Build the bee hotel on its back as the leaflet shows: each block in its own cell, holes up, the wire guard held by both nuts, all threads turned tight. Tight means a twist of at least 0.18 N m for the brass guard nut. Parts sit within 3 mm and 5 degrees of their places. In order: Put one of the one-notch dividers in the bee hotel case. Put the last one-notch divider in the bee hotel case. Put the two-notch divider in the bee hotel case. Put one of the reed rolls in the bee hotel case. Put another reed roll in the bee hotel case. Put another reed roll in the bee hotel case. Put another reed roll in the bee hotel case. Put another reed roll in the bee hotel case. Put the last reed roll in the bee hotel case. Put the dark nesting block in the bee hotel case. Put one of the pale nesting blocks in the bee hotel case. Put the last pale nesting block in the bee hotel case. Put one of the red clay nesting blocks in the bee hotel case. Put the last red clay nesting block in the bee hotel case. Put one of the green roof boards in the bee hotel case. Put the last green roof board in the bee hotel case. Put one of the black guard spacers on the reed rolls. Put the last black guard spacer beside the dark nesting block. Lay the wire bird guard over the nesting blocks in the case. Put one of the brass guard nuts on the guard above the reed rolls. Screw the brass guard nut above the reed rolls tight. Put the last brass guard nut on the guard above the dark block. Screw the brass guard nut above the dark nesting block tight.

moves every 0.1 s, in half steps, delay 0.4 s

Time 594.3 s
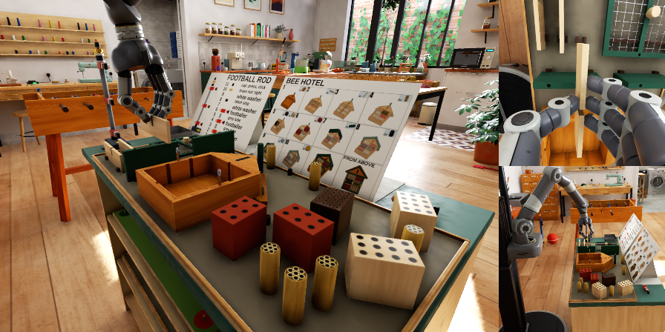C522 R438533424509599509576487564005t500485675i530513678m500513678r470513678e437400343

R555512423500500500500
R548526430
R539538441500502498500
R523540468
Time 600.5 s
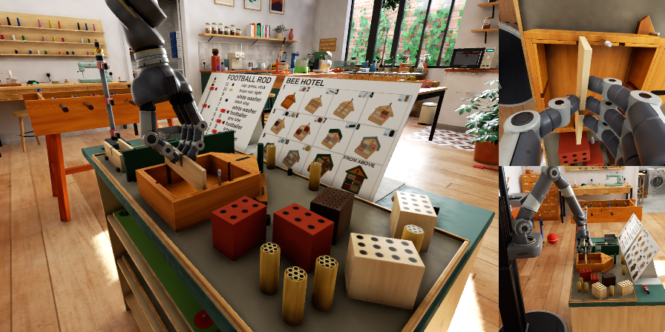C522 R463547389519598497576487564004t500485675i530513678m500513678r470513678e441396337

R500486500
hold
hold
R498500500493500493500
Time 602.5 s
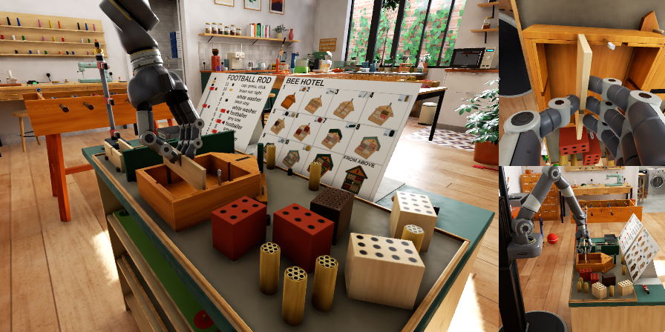C522 R462547389526596491575486565004t500485675i530512678m500513678r470513678e438398341

hold
hold
hold
R500500498495502493500
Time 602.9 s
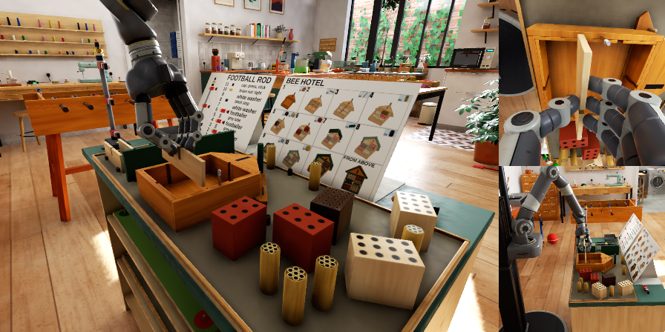C522 R462542389526596491574486565004t500485675i530512678m500513678r470513678e438396337

R500500498490504487500
R498502500492502489500
R500506500495502495500t500503499m500496498r500497499
R502510498
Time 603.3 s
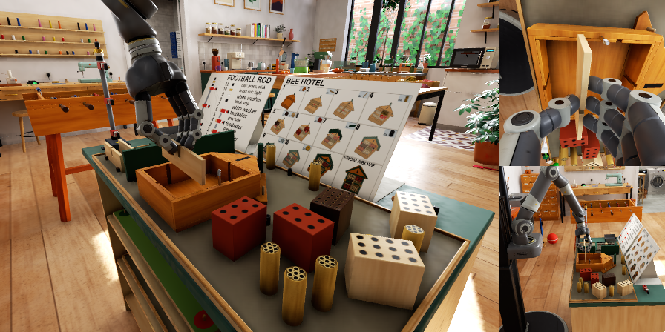C522 R462542389526596491575486565004t500485675i530512678m500513678r470513678e438396337

R500516500
R498520500
R498520500
R500512500
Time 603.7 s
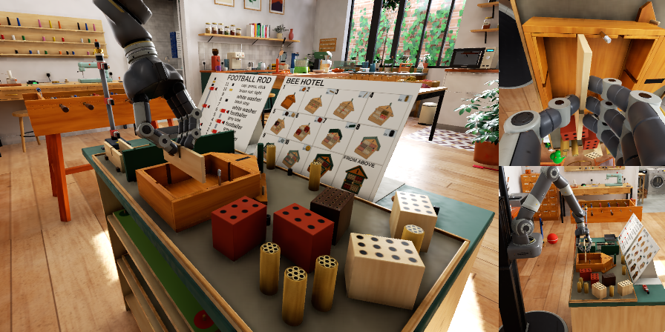C522 R462543389532594485575485564004t500485675i530512678m500513678r470513678e435398341

hold
Rt500504499i500499500r500501500
hold
R500498500
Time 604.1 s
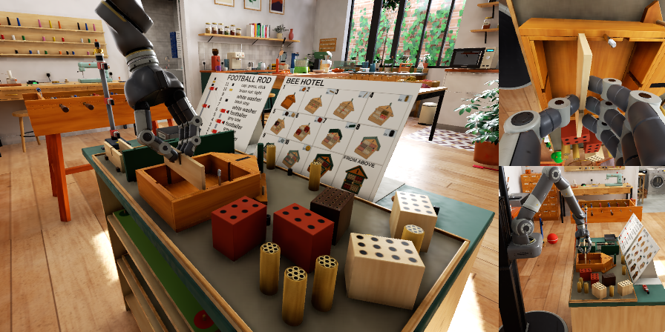C522 R462547389532593484575485564004t500485675i530512678m500513678r470511677e435400344

R500492500
R500486500t500503499r500499500
R500482500t500502499m500497499
R500482500
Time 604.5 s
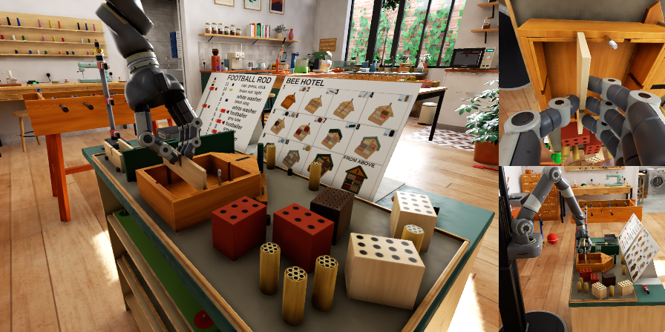C522 R462547389532593485575485564004t500485676i530512678m500513678r470512677e435400344

R500482500
R500484498i500500499
hold
R500498500
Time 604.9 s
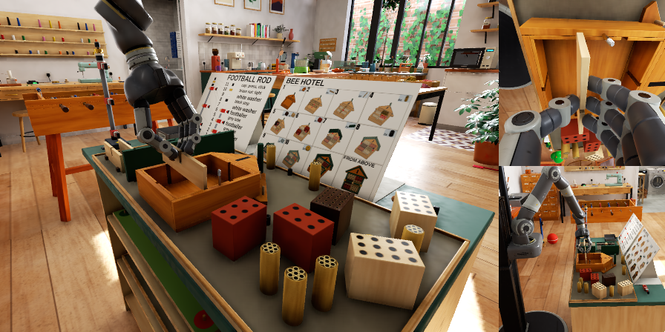C522 R462544389532593485575485564004t500485676i530512678m500513678r470512677e435399343

Rt500503499i500499500
Rm500496499
R500500500500500498500t500504499
R501500504489504494500
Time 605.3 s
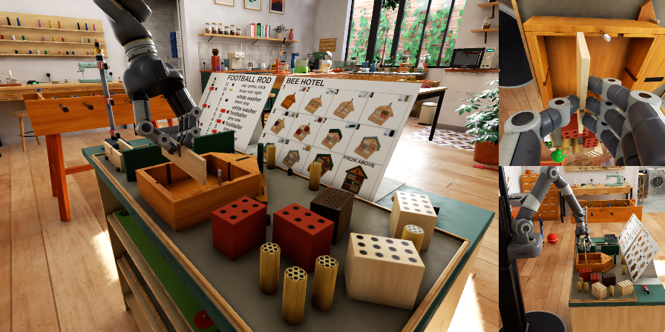C522 R462541388532593485575485564005t500485676i530512677m500513678r470511677e435397341

R499502506480508491500
R499504506485506492500t500503499
R500504502493502495500t500502499m500497499
R500510498i500500501r500501500
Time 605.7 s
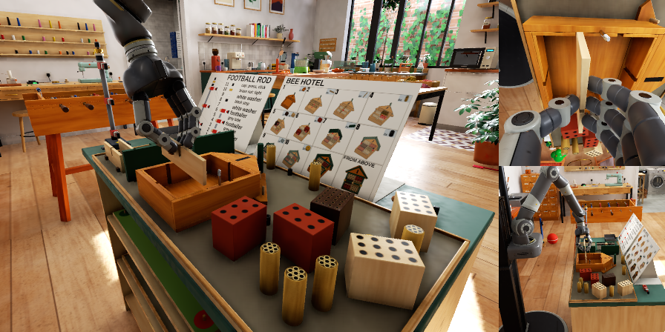C522 R462541389533593485575484564005t500485676i530512678m500513678r470511677e434397341

R500518500498500498500t500501499
R500522500
R500520500i500499499
R500512500
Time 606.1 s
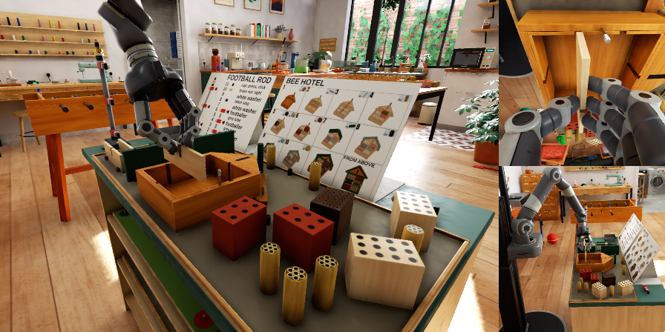C522 R462542389537589474577487563005t500486676i530512678m500513678r470511677e433402347

R500504500i500499499
Rt500503499i500499500r500499500
Rt500504499m500496499
R500498500
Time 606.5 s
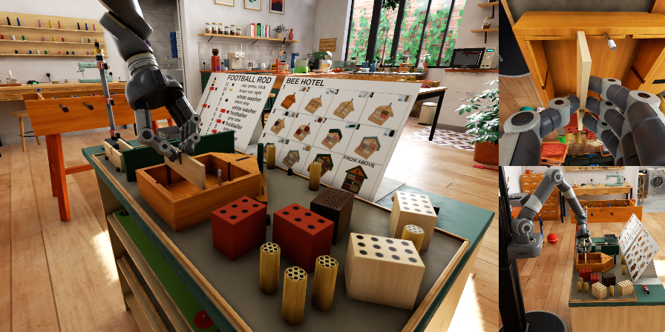C522 R462546389537589473577487563005t500485676i530512678m500513678r470512677e433405350

R500488500i500499499
R500478500t500503499
R500476500t500502499
R500478500m500497498
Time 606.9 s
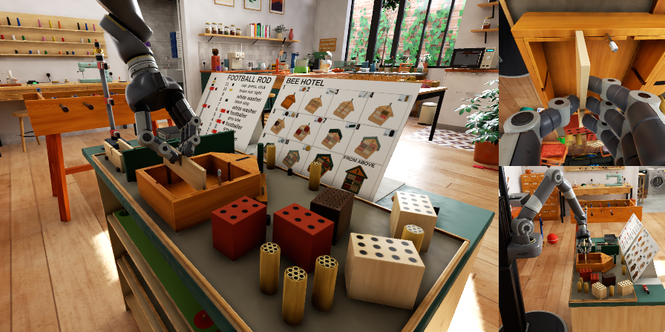C522 R462547389537589473577487563005t500485675i530512678m500513678r470512677e433405351

R500486500t500501500i500500501m500497499
hold
hold
hold
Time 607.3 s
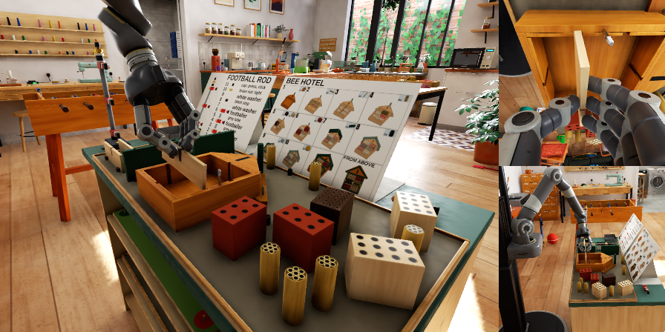C522 R462543389537589473577487563005t500486676i530511677m500514679r470511677e432403348

R502498498498502498500r500501500
R501498496495502497500m500498499
R502504498493502493500
R502508498490504489500t500501500
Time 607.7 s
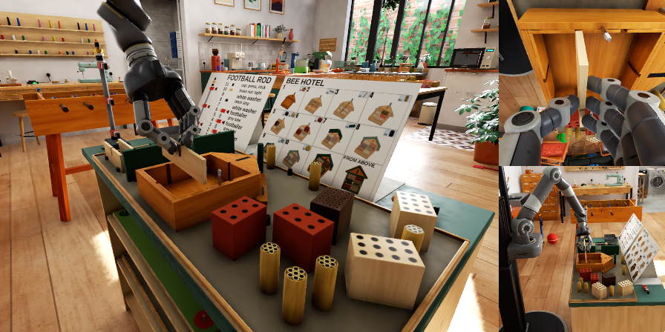C522 R462542389537589473577487563005t500485676i530512678m500513678r470511677e432402347

R500512500491504493500
R500514500495502497500
R502508498498500498500
Ri500501500
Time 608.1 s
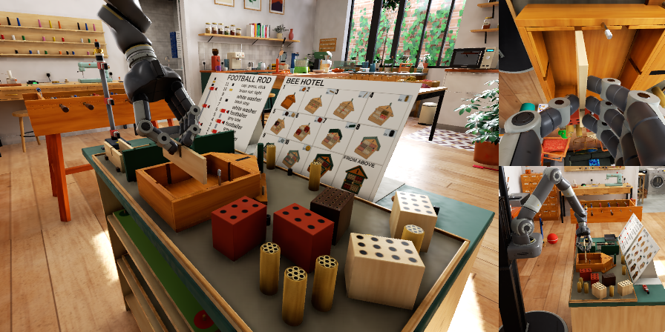C522 R463542389539587469577487562005t500485676i530512678m500514678r470512677e431404349

hold
Rm500499500
R500500500
R500500502496502501500
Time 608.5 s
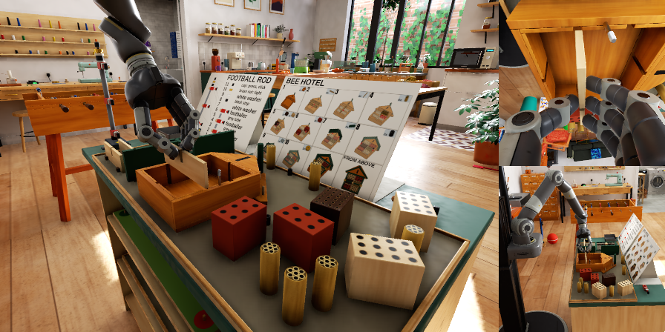C522 R463544388542584465578487561006t500484676i530512678m500513678r470512677e430407353

R500502502492504501500
R500504502492502501500
R500504500
R500510500
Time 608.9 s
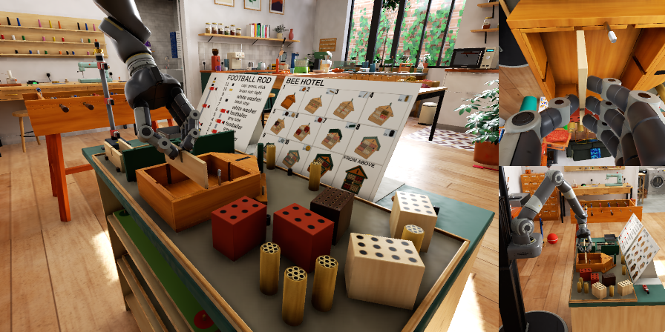C522 R463544388542584465578487561006t500484676i530512678m500514678r470512677e430407353

R500516500
R500512500
hold
hold
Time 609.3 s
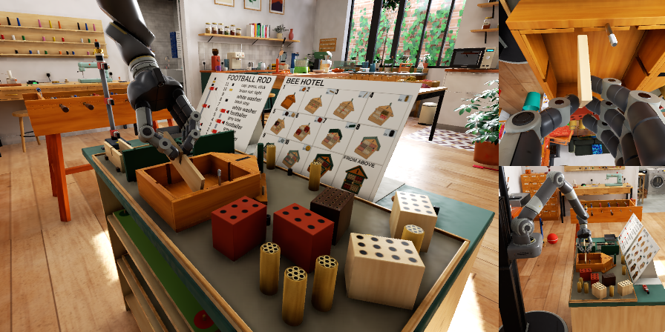C522 R463545389541582460579490561006t500485676i530512678m500514679r470512677e431410356

R500506500
R500512500
R500514500
R500512500
